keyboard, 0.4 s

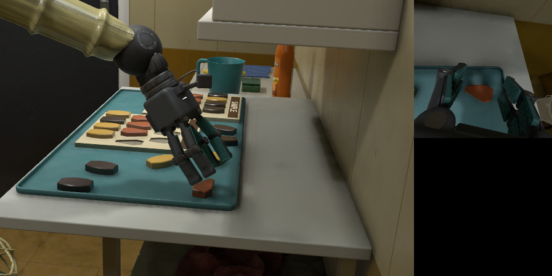R 18 333 845, 57 79 -23, -38 0 -93, 69. Camera 390, 1 32 95, 100 -5 0

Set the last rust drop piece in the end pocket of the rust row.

> f2
